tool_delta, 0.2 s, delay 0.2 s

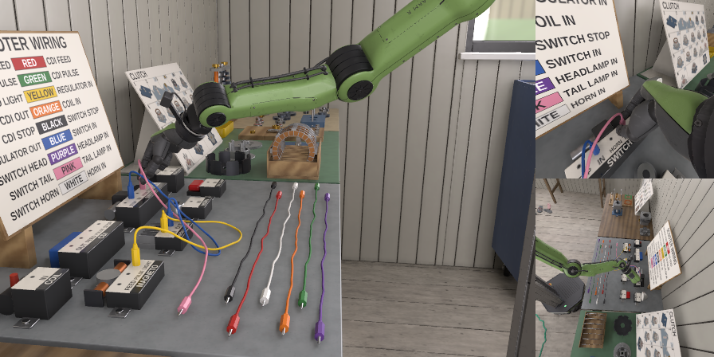R -260 286 1006, -50 83 -24, -42 1 91, 6, tips 15 32 124, 15 62 125, 7 45 63, -11 43 55. Base. Camera 358, 0 28 96, 100 0 0

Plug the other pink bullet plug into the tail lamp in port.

R501499462493500502501t500499500i500501500m499499505r501497508 B500500500
